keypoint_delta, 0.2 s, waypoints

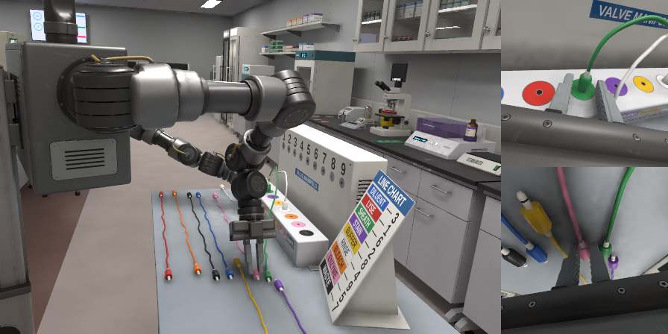R 35 499 899, 11 89 -44, 97 0 25, 15. L 71 426 1357, 94 32 -9, -9 0 -100, 32. Base. Camera 519, 1 25 97, 100 -5 0

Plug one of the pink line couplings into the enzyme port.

R504439511515513537487511527 L499500500501499500501499500 B501500501
